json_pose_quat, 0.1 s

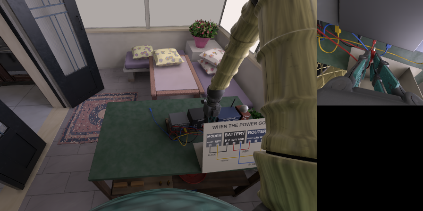R 602 -432 141, -18 0 -98, -6 -100 1, 11. Base. Head -12 45. Camera 130 -17 851, 69 -15 -71, -21 -98 0
{"arm": {"position": [0.602, -0.432, 0.141], "rotation": [0.002, 0.995, -0.028, -0.092], "gripper": 0.011}, "base": [0.000, 0.000, 0.000], "head": [-0.211, 0.786]}

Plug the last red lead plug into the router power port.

{"arm": {"position": [0.600, -0.475, 0.139], "rotation": [0.003, 0.995, -0.029, -0.091], "gripper": 0.005}}
